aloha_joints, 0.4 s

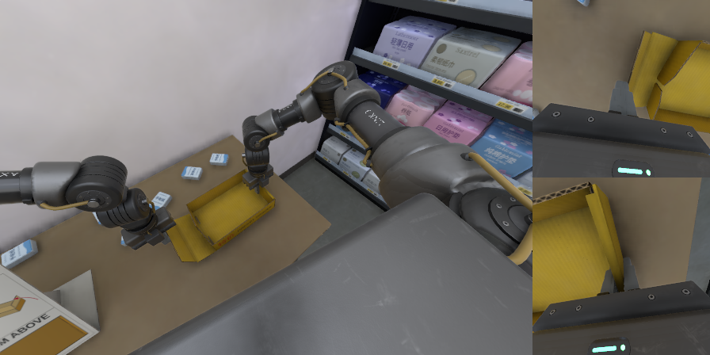R joints 87 22 -120 94 -59 -5 -31, 504 -191 20, 0 0 -100, 23 -97 0, 10. L joints 95 20 -118 119 -65 -8 18, 421 161 92, 0 1 -100, 23 -97 -1, 0. Torso joints 796. Base. Camera 114 -32 664, 54 -26 -80, -44 -90 0
[1.662, 0.358, -2.061, 2.068, -1.133, -0.136, 0.319, 0.00, 1.515, 0.381, -2.091, 1.646, -1.036, -0.094, -0.548, 0.09, 0.796, 0.000, 0.000, 0.000]

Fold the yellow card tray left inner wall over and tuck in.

[1.698, 0.239, -1.993, 1.995, -1.164, -0.046, 0.378, 0.00, 1.504, 0.376, -2.093, 1.633, -1.029, -0.090, -0.556, 0.08, 0.796, 0.000, 0.000, 0.000]
